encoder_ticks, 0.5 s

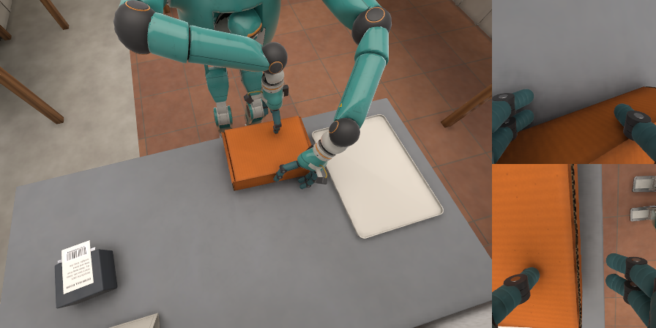R joints 123 36 -95 99 -82 67 88, 459 42 107, 9 7 -99, -100 2 -9, 67, tips 0 -44 145, 12 40 147, -12 40 147. L joints 103 41 -91 57 -57 52 -75, 662 50 50, 12 -49 -86, -21 -86 46, 82, tips 0 50 145, 12 -48 147, -12 -49 147. Torso joints 423. Base. Camera 873 -139 753, -39 8 -92, 23 97 -1
3448,2454,963,3172,1114,2805,3049,67,0,-44,145,12,40,147,-12,40,147,3224,2515,1014,2695,1404,2635,1194,82,0,50,145,12,-48,147,-12,-49,147,423,0,0,2048

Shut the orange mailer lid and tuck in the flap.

3416,2443,985,3107,1201,2841,2969,64,0,-41,145,12,40,147,-12,40,147,3225,2515,1014,2697,1403,2634,1194,83,0,51,146,12,-49,147,-12,-49,147,423,0,0,2048
